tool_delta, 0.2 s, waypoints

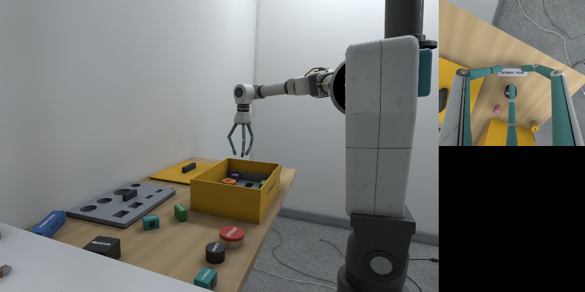R 113 279 1264, 0 100 0, 89 0 -45, 49, tips 0 -31 199, 26 16 200, -27 16 199. Base. Camera 343, 0 19 98, 100 -2 0

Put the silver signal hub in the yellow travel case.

R501501512500501501501t500500500i500500500m500500500 B500500500
